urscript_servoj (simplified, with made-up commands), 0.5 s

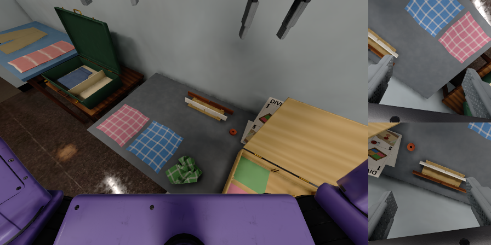R joints 152 25 49 67 12 -136 81, 502 -210 563, 0 0 -100, 0 100 0, 94. L joints 158 -1 19 45 56 -151 78, 493 160 633, 0 0 -100, 0 100 0, 94. Torso joints 808. Base. Head 0 57. Camera 125 0 709, 54 0 -84, 0 -100 0
right: servoj([2.6498, 0.4335, 0.8636, 1.1670, 0.2161, -2.3766, 1.4072])
right: rq_move(0)
left: servoj([2.7573, -0.0119, 0.3338, 0.7813, 0.9720, -2.6381, 1.3602])
left: rq_move(0)
set_torso([0.808])
set_base([0.000, 0.000, 0.0000])
set_head([-0.0009, 1.0011])

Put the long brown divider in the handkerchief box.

right: servoj([2.6411, 0.4341, 0.8633, 1.1579, 0.2122, -2.3772, 1.4002])
left: servoj([2.7367, -0.0205, 0.3353, 0.7513, 0.9927, -2.6632, 1.3824])
set_base([0.007, 0.000, -0.0335])
set_head([-0.0009, 0.9998])
